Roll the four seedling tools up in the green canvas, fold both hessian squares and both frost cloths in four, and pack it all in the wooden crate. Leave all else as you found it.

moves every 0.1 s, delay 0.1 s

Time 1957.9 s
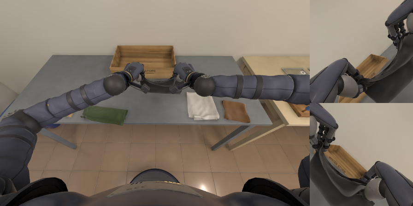C555 R526604368486588545474453584000t515537625i519552626m505551626r488547622l473549609e615554301 L485604368515588545472547416000t514464625i518450625m504450626r487453622l473451610e397586295 E500555

Re502506499 Le500508505
Re502506499 Le500509506
Re502507499 Le500510506
Re502508498 Le500510506
Re502508498 Le501510506
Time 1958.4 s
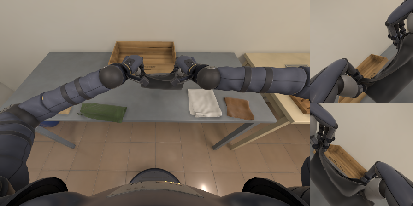C555 R526594368486588545474453584000t515537625i519552626m505551626r488547622l473549609e616548300 L485594368515588545472547416000t514464625i518450626m504450626r487453622l473451610e397582299 E500555

Re501508498 Le501509506
Re501508498 Le501509506
Re501508498 Le501510506
Re501508498 Le501510506
Re501507498 Le501508505
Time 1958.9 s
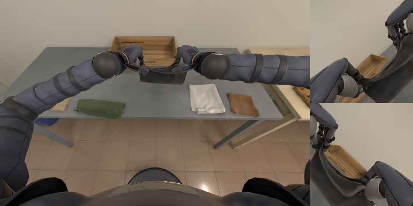C555 R526584368486588545474453584000t515537625i519552626m505551626r488547622l473549609e616542300 L485584368515588545472547416000t514464625i518450626m504450626r487453622l473451610e397576301 E500555

Re501506499 Le501506504
Re501505499 L500500499e501505503
Le502504502
R500501500
hold
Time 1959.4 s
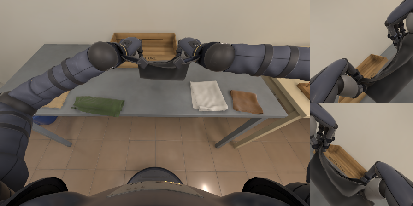C555 R526578368486588545474453584000t515537625i519552626m505551626r488547622l473549609e616539299 L485578368515588545472547416000t514464625i518450626m504450626r487453622l473451610e398574303 E500555

hold
hold
hold
hold
B503500500
